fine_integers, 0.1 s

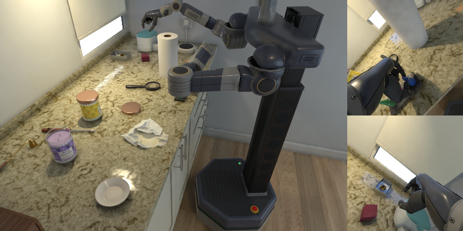R 554 -557 199, 40 -10 -91, 89 -22 41, 16, tips 15 25 124, 15 68 125, 6 44 74, -10 40 66, -21 39 60. L 343 -130 41, 0 -1 -100, -84 54 -1, 7, tips 18 -30 107, 18 -61 108, 7 -45 64, -10 -43 58, -22 -41 52. Base. Camera 423 985 678, -2 -80 -61, -100 3 -1
55399,-55702,19921,21993,17140,3693,1570,1510,2546,12411,1485,6839,12524,641,4394,7438,-973,3991,6598,-2142,3928,5950,34301,-13043,4109,-14989,27609,-107,719,1754,-3043,10730,1840,-6073,10787,656,-4451,6436,-986,-4255,5758,-2159,-4112,5213,0,0,0

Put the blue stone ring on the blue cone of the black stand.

55427,-55711,19905,21990,17141,3684,1600,1508,2535,12412,1465,6798,12520,634,4407,7463,-976,3983,6600,-2115,3912,5889,34390,-13018,4099,-15004,27598,-100,0,1754,-3243,10630,1877,-5792,10629,657,-4459,6437,-999,-4233,5750,-2073,-4026,5261,6,2,1
